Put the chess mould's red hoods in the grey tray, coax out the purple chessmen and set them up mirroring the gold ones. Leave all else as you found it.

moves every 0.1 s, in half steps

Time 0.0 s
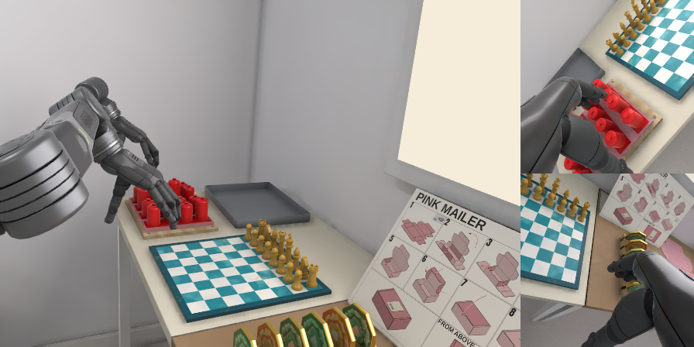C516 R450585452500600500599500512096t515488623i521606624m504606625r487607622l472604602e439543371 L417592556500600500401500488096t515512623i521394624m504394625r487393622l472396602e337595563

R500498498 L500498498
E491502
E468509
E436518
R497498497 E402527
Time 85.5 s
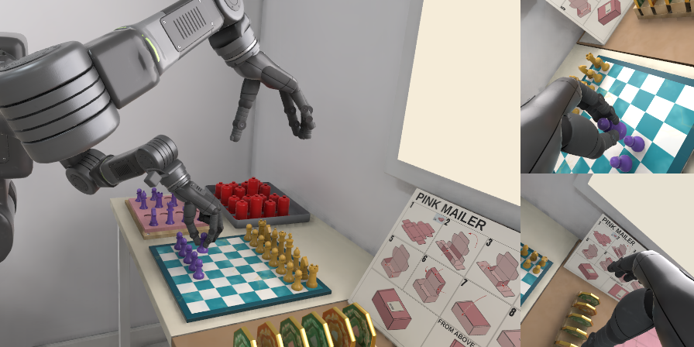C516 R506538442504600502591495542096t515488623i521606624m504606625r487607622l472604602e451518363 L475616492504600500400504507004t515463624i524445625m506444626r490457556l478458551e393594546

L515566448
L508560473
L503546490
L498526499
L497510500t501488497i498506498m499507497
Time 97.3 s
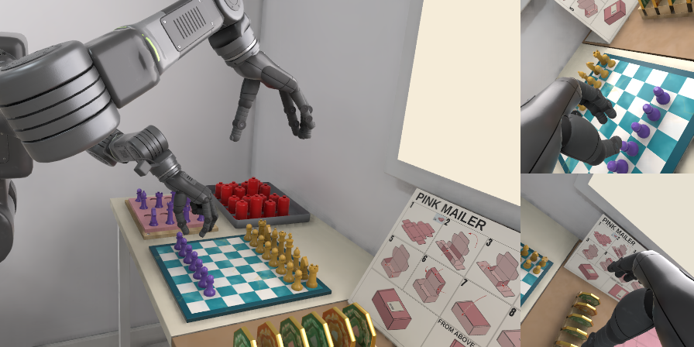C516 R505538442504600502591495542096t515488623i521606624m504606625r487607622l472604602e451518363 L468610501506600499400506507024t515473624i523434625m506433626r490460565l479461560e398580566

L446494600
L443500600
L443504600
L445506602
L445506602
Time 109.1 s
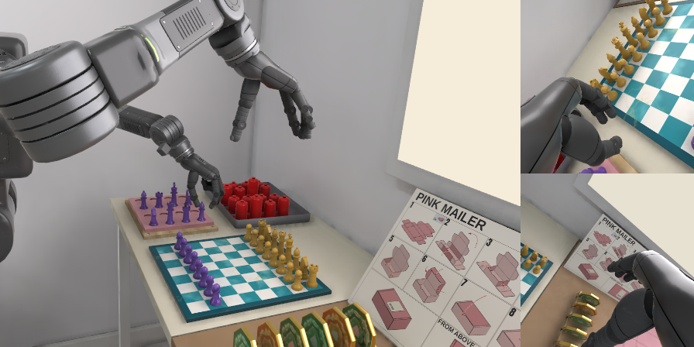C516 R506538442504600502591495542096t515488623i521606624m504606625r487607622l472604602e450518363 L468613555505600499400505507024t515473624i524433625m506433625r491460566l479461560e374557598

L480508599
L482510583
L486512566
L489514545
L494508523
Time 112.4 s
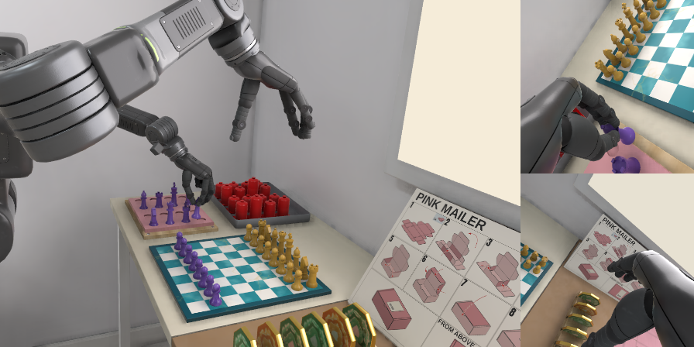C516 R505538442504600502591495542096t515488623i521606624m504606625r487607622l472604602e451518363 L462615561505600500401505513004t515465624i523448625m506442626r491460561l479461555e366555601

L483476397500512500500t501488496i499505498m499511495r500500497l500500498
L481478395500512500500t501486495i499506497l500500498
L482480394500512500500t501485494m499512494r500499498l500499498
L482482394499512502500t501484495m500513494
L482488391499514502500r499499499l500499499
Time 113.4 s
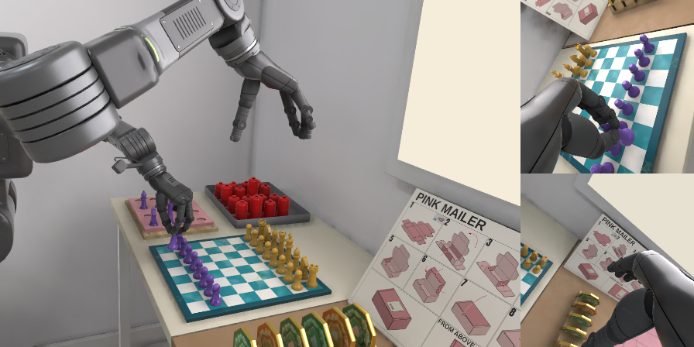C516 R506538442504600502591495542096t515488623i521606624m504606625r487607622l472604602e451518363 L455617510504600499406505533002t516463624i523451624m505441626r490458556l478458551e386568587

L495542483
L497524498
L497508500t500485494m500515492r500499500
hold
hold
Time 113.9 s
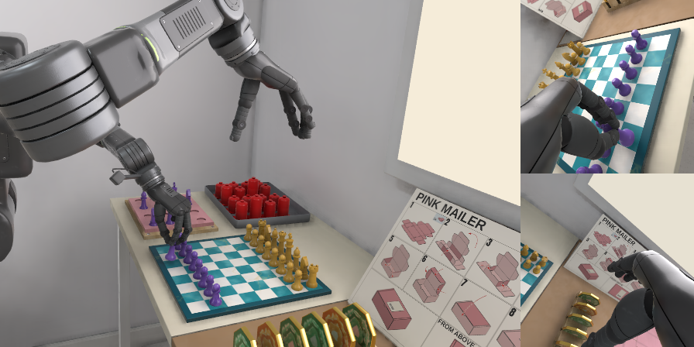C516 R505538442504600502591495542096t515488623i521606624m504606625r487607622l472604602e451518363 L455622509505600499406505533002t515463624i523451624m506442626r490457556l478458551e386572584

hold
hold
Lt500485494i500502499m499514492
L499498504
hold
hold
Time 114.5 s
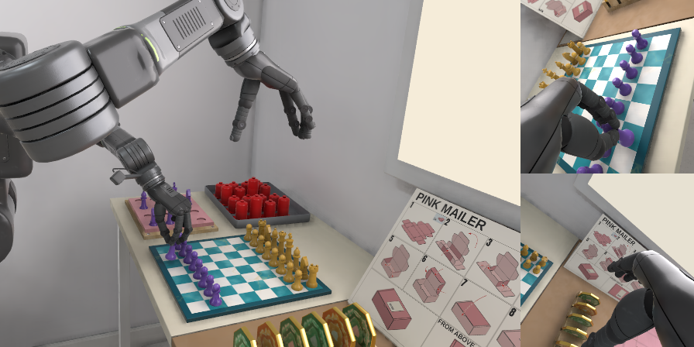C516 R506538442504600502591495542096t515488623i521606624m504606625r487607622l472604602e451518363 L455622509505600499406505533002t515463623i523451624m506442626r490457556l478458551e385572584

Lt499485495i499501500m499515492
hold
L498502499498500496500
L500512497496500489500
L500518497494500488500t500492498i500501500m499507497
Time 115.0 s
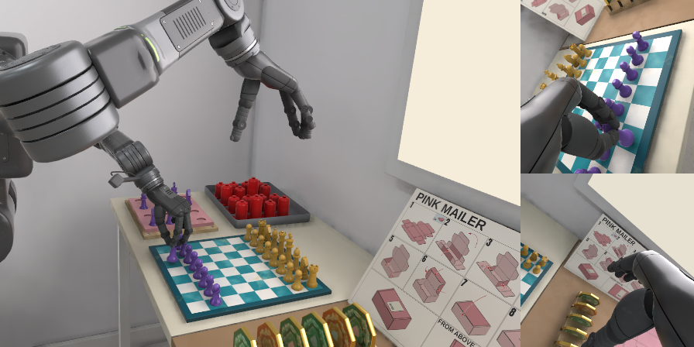C516 R506538442504600502591495542096t515488623i521606624m504606625r487607622l472604602e451518363 L455624509509600497406510533002t515464624i523451624m506442626r490457556l478458551e384573584

L498516499t501500500i501500500m500501500
L497508500t500501500i500499500m500499500
Lt500501500i500498500m500498500
L499500502t500502499i500497500m500498499
Lt500503499i500496500m500498499
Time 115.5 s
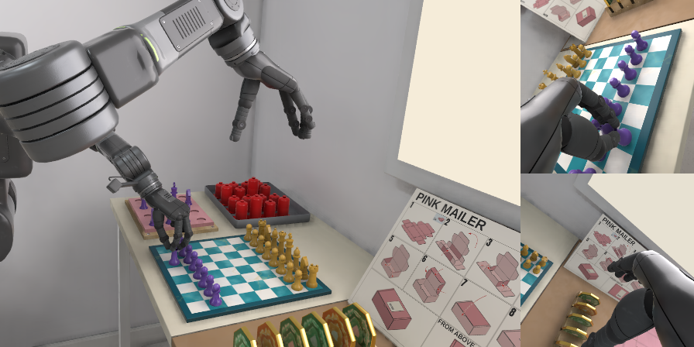C516 R506538442504600502591495542096t515488623i521606624m504606625r487607622l472604602e451518363 L455625509511599496406511532007t515466624i523449624m506439626r490457556l478458551e382575584

L498492509t500509500i500486500m500493499r500500503l500502503
L498478522500502500500t500507501i500486501m500494500r500501504l500501503
L499468546500504500500t500504501r500503505l501502505
L498470570500506503500r500502505l500500503
L496476592500508503500t500503500i501495500m500497499r500501505l500500503e466436555
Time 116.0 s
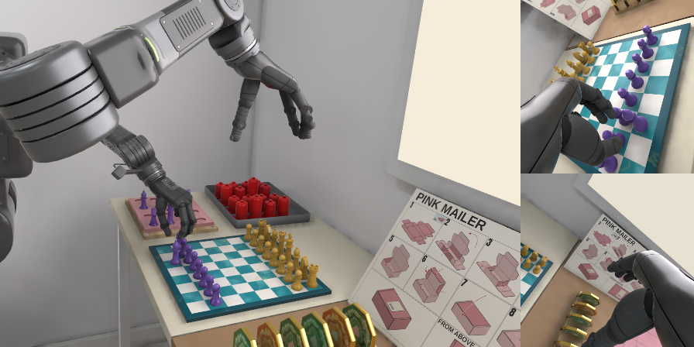C516 R506538442504600502591495542096t515488623i521606624m504606625r487607622l472604602e451518363 L455620519510599496407510536025t515473624i523434625m506432626r490460563l478460556e379569590

L497478607500510503500r500499503l500500502
L497480616502510504500m500498500r500500502
L499482614502508504500l500500501
L497484613500508503500r500500501l500500501
L497488616500510503500
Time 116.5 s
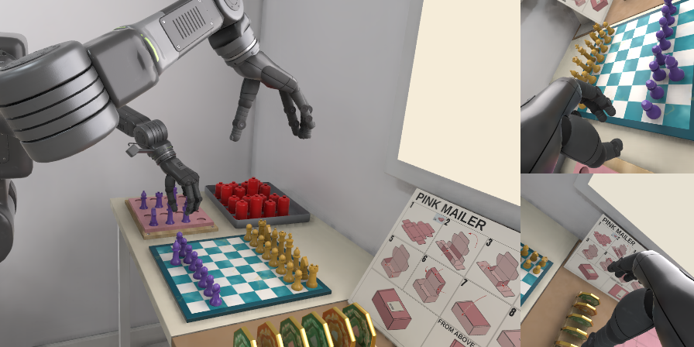C516 R506538442504600502591495542096t515488623i521606624m504606625r487607622l472604602e451518363 L454616549507600497410508543031t515476624i524430625m506430625r490460566l478460558e367551602

L497494610502510504500
L497502600503508502500l501501501
L497512574502506501500
L497522552502504501500
L498522529e503500500
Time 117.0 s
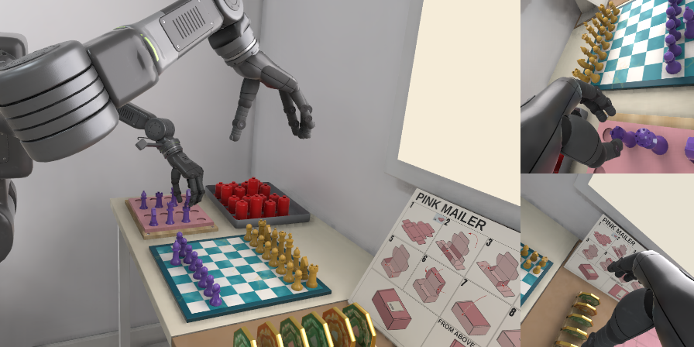C516 R505538442504600502591495542096t515488623i521606624m504606625r487607622l472604602e451518363 L454619570505600498413505548031t515476624i524430625m506430625r490460566l479461559e361546605

hold
hold
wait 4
L498500499
hold
hold
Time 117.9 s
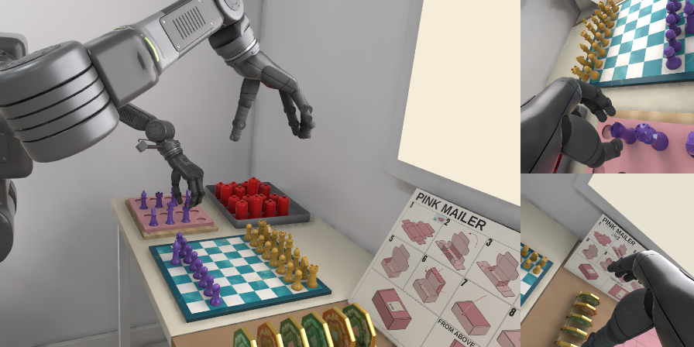C516 R505538442504600502591495542096t515488623i521606624m504606625r487607622l472604602e451518363 L454620570505600498413505548031t515476624i524430625m506430625r490460566l479461559e362545605

hold
L498518499
L498538499t500498500i500502500m500503500
L497536498t500496500i500504500m500505500
L497522500t500496500m500505500
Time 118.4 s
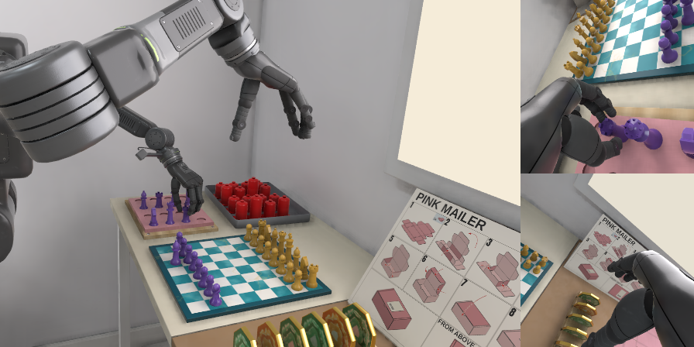C516 R506538442504600502591495542096t515488623i521606624m504606625r487607622l472604602e451518363 L453626570505600498413505549025t515473624i524433625m506434625r490460566l479461559e363548604

Lt500496500i500504500m500505500
L498502499t500496500i500504500m500505500
Li500504500m500505500
Lt500497500i500504500m500505500
Lt500497500i500504500m500505500
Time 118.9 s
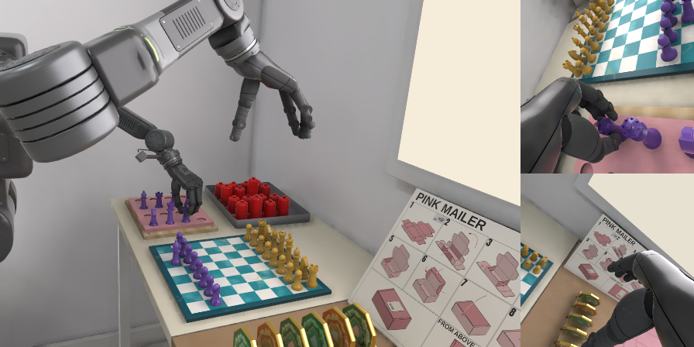C516 R505538442504600502591495542096t515488623i521606624m504606625r487607622l472604602e451518363 L453627570505600498413505548014t515468624i524439625m506440626r490460566l479461559e363548604

Lt500496500i500504500m500501499
L499496502t500501500i500504500m500500499
L499492502i500504500
L499484502t500499500i500501500
L498476499t500492498i499502499m500504499r500500499
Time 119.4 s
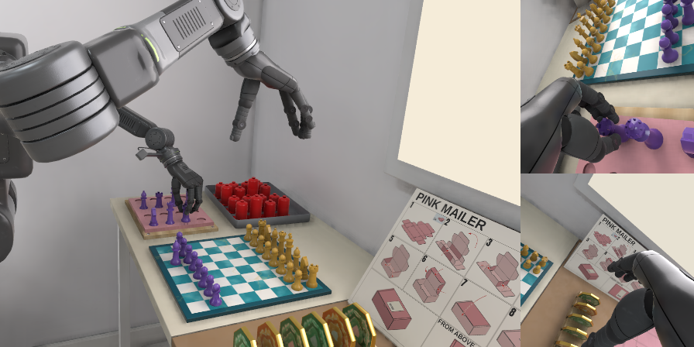C516 R506538442504600502591495542096t515488623i521606624m504606625r487607622l472604602e451518363 L453625570505600498413505549012t515469625i524443625m506440625r490460566l479461559e363548604

L496466492t501487497i498503498m500505498r500500497l500500497
L495460483t501490497l501500497
L492458458t501490497i499505498m500506497r500500497
L486464430t501489496i499506498m499507497r500500497l501499498
L484478408499502502500t501488496l500500498
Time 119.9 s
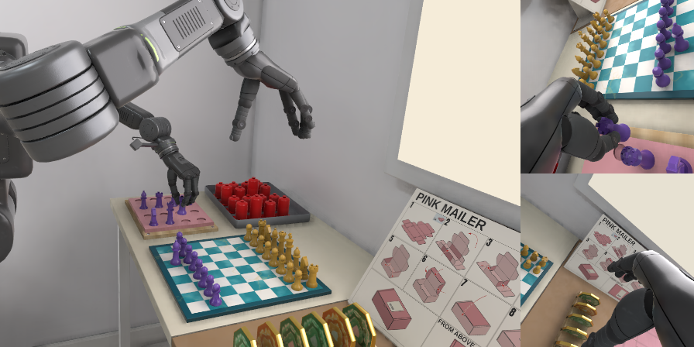C516 R505538442504600502591495542096t515488623i521606624m504606625r487607622l472604602e451518363 L451616559505600498413505549009t515466624i523443625m506441625r490460561l479460555e362545605

L481492395t501487496i499507498r500500497l500500498
L479502391t501486496m500507497l500500498
L481508395m500508497r500499497l500499498e535536482
L484520408t501484495i498508497m500509496l500499498e536542477
L485532422r499499498l500499498e530546475
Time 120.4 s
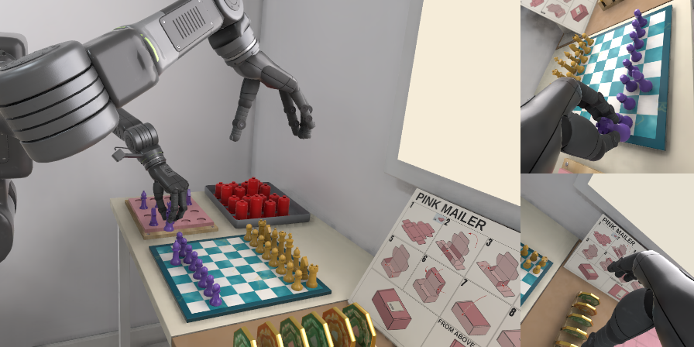C516 R505538442504600502591495542096t515488623i521606624m504606625r487607622l472604602e451518363 L447619533504600498413505549008t515465624i523443625m506441625r490459558l479459552e370553601

L489538450r499499498e517542478
L493536474l500499499e510530485
L496524492
Lt500484494r500498499
hold
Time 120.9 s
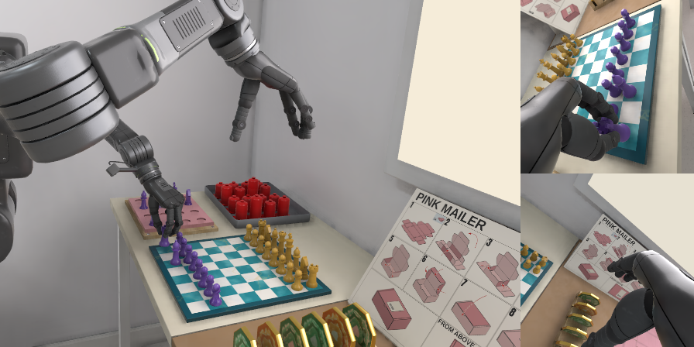C516 R505538442504600502591495542096t515488623i521606624m504606625r487607622l472604602e451518363 L446625527504600497413505549008t515465624i523443625m506441625r490457556l478458551e372560597

hold
hold
hold
L500498503
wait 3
L499508502
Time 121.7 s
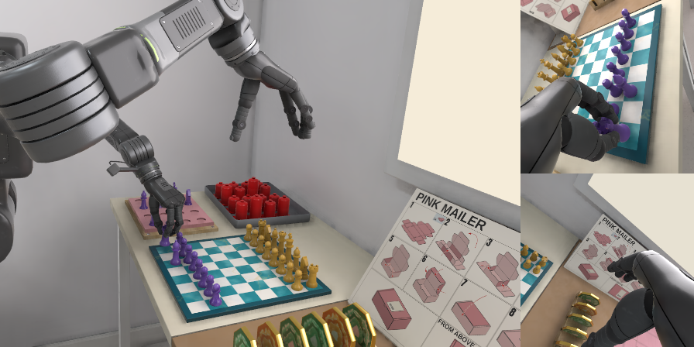C516 R506538442504600502591495542096t515488623i521606624m504606625r487607622l472604602e451518363 L447625527504600498413505549008t515465624i523443625m506441625r490457556l478458551e372560598

L496518502t500488496i499506498m500507497
L497518500t500496499i500502499m500503499
L499510502t500501500i500499500m500499500
L499504502t500501500i500498500m500499500
Lt500501500i500498500m500498500
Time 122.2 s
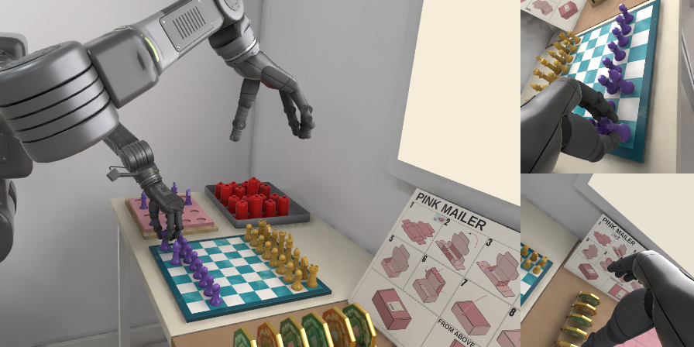C516 R506538442504600502591495542096t515488623i521606624m504606625r487607622l472604602e451518363 L447628527504600497413505549012t515467624i524442625m506440626r490457556l478458551e372561597

Lt500502500i500498500m500498500
L499496502t500506500i500493500m500494500r500501501l500501501
L498480503t500508500i500491500m500491500r500501502
L498462509i500492500m500493500r500502506l501502505
L497446523r500501504l501501503
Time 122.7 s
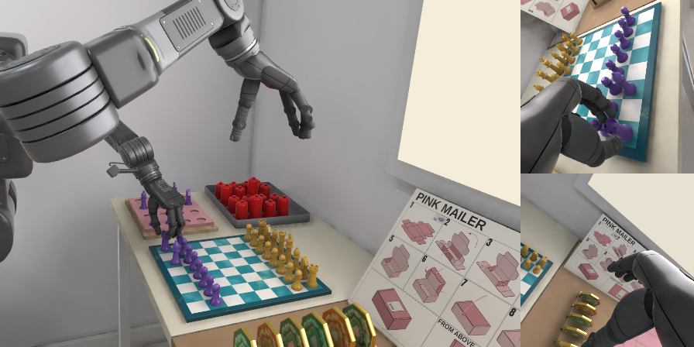C516 R506538442504600502591495542096t515488623i521606624m504606625r487607622l472604602e451518363 L446625528504600498413505549028t515475624i524432625m506431626r490458558l478460553e372559598

L496438540r500501507l501501505
L493446563r500501505l500501504
L490458584r500501503
L490474597r500500502l500500502
L490488599r500500501e449454519
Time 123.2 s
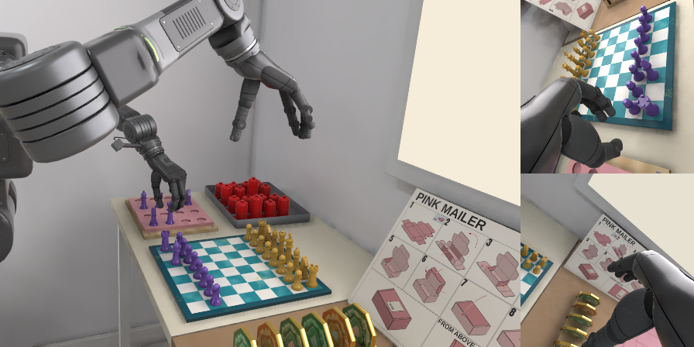C516 R505538442504600502591495542096t515488623i521606624m504606625r487607622l472604602e451518363 L445613546504600498413505549031t515476624i524431625m506430626r490460565l478461559e361546605

L491496592e456462514
L492500581
L494508559
L496512540
L495510522
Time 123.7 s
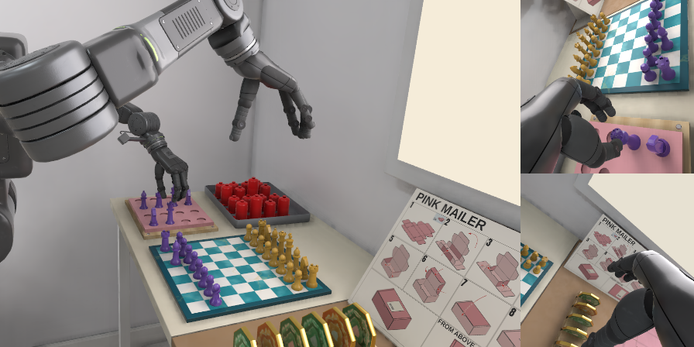C516 R505538442504600502591495542096t515488623i521606624m504606625r487607622l472604602e451518363 L443614564504600497413505549031t515476624i524431625m506430626r490460566l478461559e353541606

L498502509
hold
hold
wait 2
L500500497
hold
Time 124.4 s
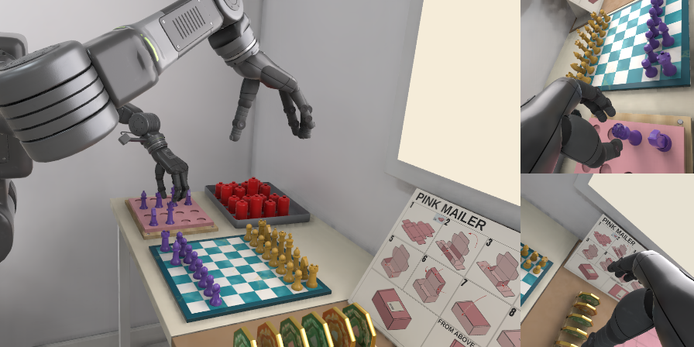C516 R505538442504600502591495542096t515488623i521606624m504606625r487607622l472604602e451518363 L443614565504600497413505549031t515476624i524431625m506430626r490460566l478461559e353541606

hold
L498498499
hold
hold
L499518502
L499538502t500498500i500501500m500503499
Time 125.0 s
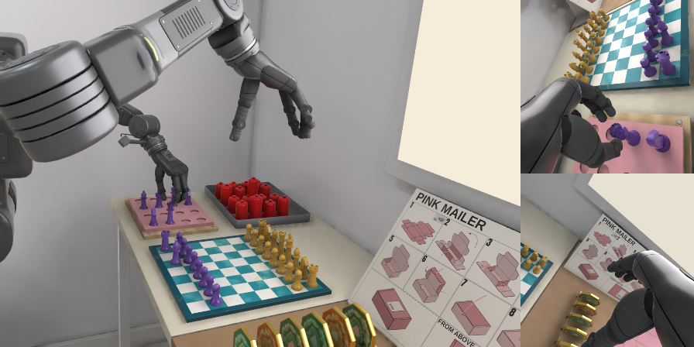C516 R505538442504600502591495542096t515488623i521606624m504606625r487607622l472604602e451518363 L443617565504600498413505549030t515476624i524431625m506430626r490460566l478461559e353542606

L498538499t500496500i500504500m500506499
L498522499m500505500
L500508500t500496500i500504500m500504500
Lt500497500i500504500m500504500
Lt500497500i500504500m500505500
